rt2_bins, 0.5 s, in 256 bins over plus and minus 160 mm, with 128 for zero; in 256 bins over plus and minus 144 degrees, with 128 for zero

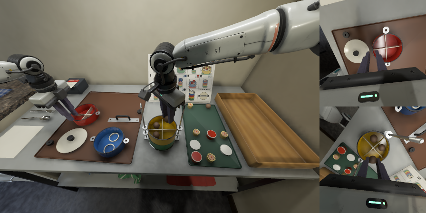R 446 -36 140, 7 -10 -99, 79 61 0, 28. L 495 435 92, 0 0 -100, 100 -7 0, 22. Base. Head 0 45. Camera 151 0 502, 71 0 -71, 0 -100 0

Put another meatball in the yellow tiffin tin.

0 130 127 93 128 128 128 201 128 128 128 128 128 128 211 128 128 128 128 128
